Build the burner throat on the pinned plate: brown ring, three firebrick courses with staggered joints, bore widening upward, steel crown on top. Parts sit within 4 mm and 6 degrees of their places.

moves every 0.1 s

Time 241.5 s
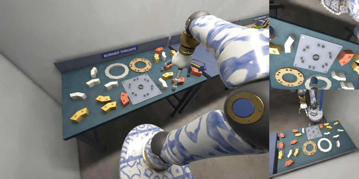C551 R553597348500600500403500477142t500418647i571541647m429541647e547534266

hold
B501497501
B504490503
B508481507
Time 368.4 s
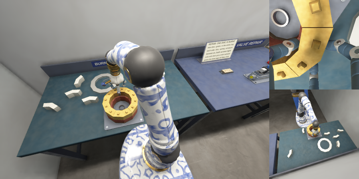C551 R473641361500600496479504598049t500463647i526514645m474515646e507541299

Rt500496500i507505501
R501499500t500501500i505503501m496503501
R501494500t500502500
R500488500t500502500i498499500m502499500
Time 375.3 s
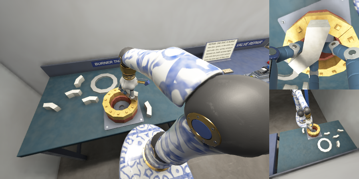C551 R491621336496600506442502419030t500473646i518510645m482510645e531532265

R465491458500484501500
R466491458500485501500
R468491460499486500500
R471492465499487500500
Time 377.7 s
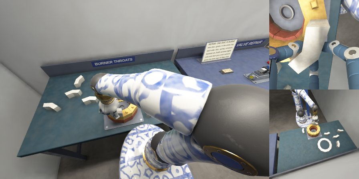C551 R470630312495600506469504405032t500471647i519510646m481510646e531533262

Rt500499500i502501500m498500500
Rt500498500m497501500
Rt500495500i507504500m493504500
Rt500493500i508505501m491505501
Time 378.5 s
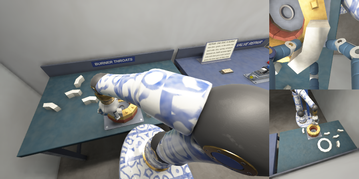C551 R470629312495600506469504405050t500467647i528516647m472516647e531533262

R500485500
R500476500
R499471501500501499500
R495475504500502499500
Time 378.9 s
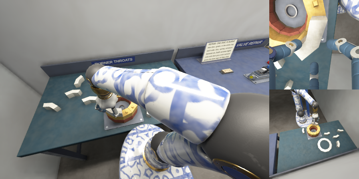C551 R470619313496600506468505405050t500467647i529516647m471516647e533533259

R489484510499503500500
R479493518499506500500
R471500525499509499500
R465506529499510499500
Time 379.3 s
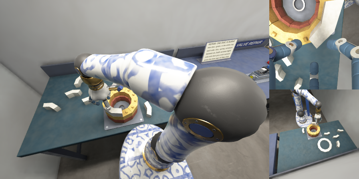C551 R460616321498600505459503409050t500467647i529516647m471516647e527532269

R463512531499511500500
R462518531499511501500
R461522531499511500500
R461526531499511500500
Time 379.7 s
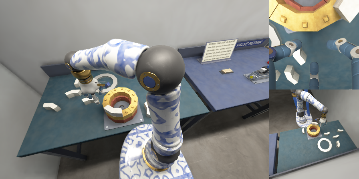C551 R445623332499600503446502416050t500467647i529516647m471516647e514537291

R462528531499511500500
R461529531499511500500
R462529531500511500500
R464530528500511501500
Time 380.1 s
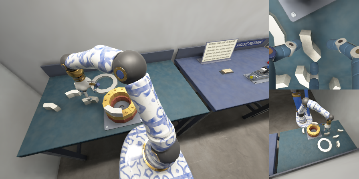C551 R427637347501600500431501427050t500467647i529516647m471516647e498550309

R470529523500509501500
R479524517500506500500
R488518511501504500500
R495509504
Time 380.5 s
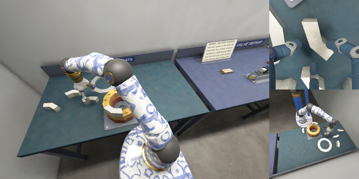C551 R419646353501600499425501434050t500467647i529516647m471516647e488561316

hold
hold
hold
R500504500500499502500
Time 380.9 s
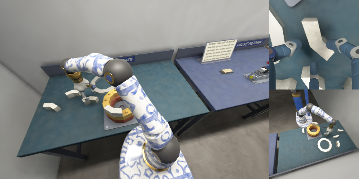C551 R419646354500600500425500434050t500467647i529516647m471516647e488561316

R500508500t500501500i499500500m501500500
R500512500
R499516500t500503500i498499500m502499500
R500517500500500501500t500506500i496497500m504497500
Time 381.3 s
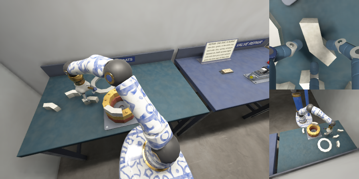C551 R419651354499600500426499433048t500468647i528516646m472516647e487562317

R501516499m504497500
R500512500t500506500i496498500m504497500
R500508500t500506500i496498500m504498500
R500503500t500506500i496498500m504498500
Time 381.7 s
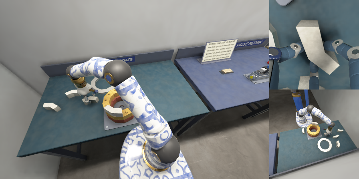C551 R419657353498600500426499433036t500476647i524514647m477513647e487564318

Rt500501500i500501500m504498500
Ri501500500m504498500
Rm505497500
Rt500506498i494496498m504498498
Rt500512496i486493495m511494495
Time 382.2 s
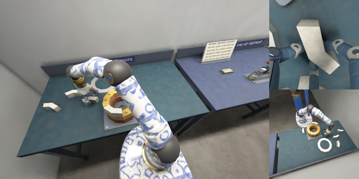C551 R419657353498600500426499433033t500477647i525514647m481511647e487564318

R500499500t500516493i480489491m516491490
R500494500t500510496i486492494m511494494
R501486500
R506472501500501500500i486490494m510498497
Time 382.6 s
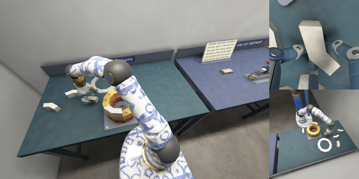C551 R419654353498600500426499433028t500480646i523514647m483508645e487563317

R512459502499503500500
R522454503499505500500t500509496i484489492m512498495
R532455505499507500500t500511495i482487491m514496493
R538459505499509500500t500512495i480486490m516495493
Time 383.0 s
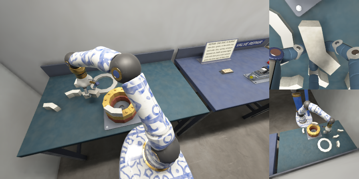C551 R428636355498600499421498438028t500480646i523514647m483509645e496553313

R542462506499510500500m515496493
R544467506499510499500i481488491
R544471507499510499500
R544477507499510499500
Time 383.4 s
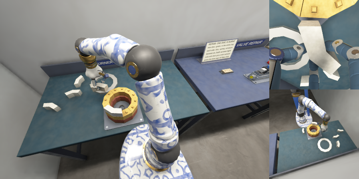C551 R446622358498600499413498451028t500481646i524514647m484509645e509544306

R544483507499510500500
R544489506499510500500
R544492506499510499500i480487490m515497494
R544494506499510499500
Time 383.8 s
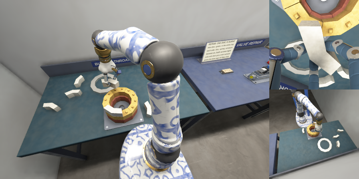C551 R465617361497600498407497464028t500481646i524514647m484509645e518539300

R543496507499510499500
R540497506499509500500
R536498506499508500500
R525498504499506499500m515498494
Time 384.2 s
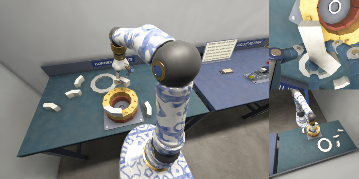C551 R482615363497600497403496477028t500481646i524514647m484509645e523537295

R515498502500503499500
R507499501
hold
hold
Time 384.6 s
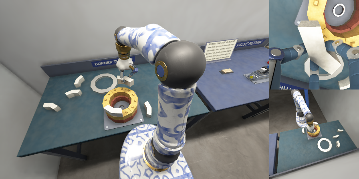C551 R486615364497600498402497480028t500481646i524514647m484510645e524536294

hold
R500504499499500499500
R500510499499499499500
R499516499
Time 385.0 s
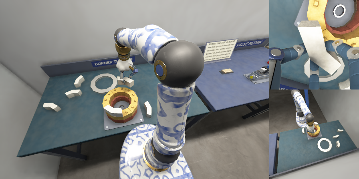C551 R486617364498600497402498479028t500481646i524514647m484510645e524537295

R499519497i479487489m515499494
R499519496
R499517496
R499514497
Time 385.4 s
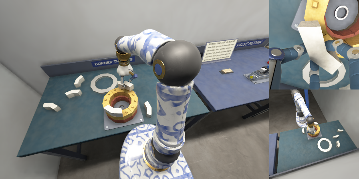C551 R486626363498600497402498479028t500482646i524514647m484511645e523537296

R499510498
R500507499
R500505499t500507497i483490493m510498496
Rt500502499i494496498m504499499
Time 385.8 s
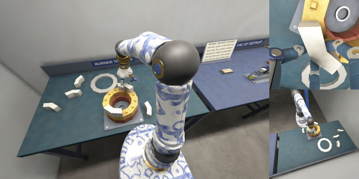C551 R486629362498600497402498479028t500482646i525514647m484511645e523537297

R500501500500499500500t500499500i501500500m499500500
R500501500t500499500i501501500m499501500
Rt500498500i501501500m499502500
Rt500498500i501501500m498502500
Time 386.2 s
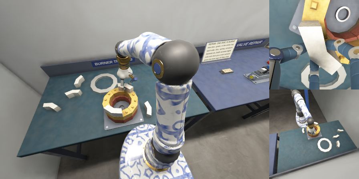C551 R486630362498600497402498478033t500479646i527516647m482511646e523537297

Rt500492500i504502500m494504500
Rt500488500i507504499m488507500
Ri505503500m490505501
Ri501501500m494503501
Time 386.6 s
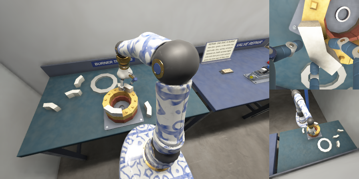C551 R486630362498600497402498478050t500469646i532518647m473516646e523537297

R500498500i498499500
R500493500i497498499
R500485500t500500501
R500475500
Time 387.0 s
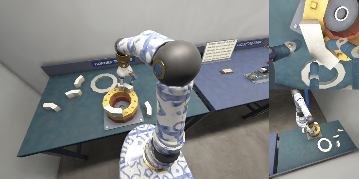C551 R486625362498600497402498478051t500467646i530517646m472517647e523537296

R499471501
R497478505500501501500
R492489512501503501500
R486499522502505500500
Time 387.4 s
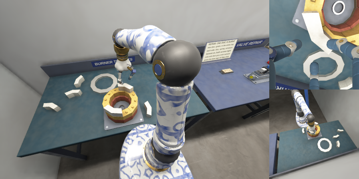C551 R483617366498600498402497481051t500467647i529517646m472517647e523537296

R481506530502506500500
R477513536503508501500
R475517539504508502500
R474520540504508502500
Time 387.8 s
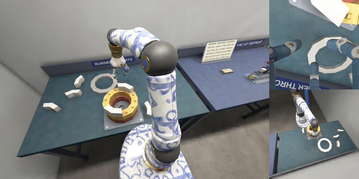C551 R473623381496600502400496492051t500467647i529517646m471517647e517544310

R474522540504509502500
R475524540504509502500
R474525540504509502500
R474525540504508502500
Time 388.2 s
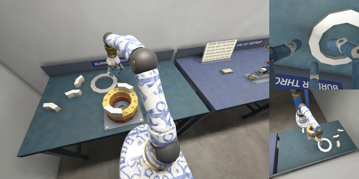C551 R463632396495600506400495504051t500467647i529517646m471517647e509556324

R475524539504508502500
R476523536504508502500
R480522531504507502500
R485519522503504502500
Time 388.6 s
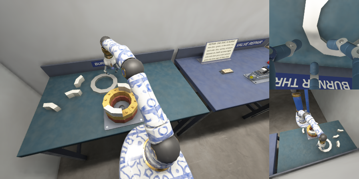C551 R453642411494599510401492515051t500467647i529517646m471517647e499574336

R492514513502502501500
R496507506
R499502502501501501500
hold
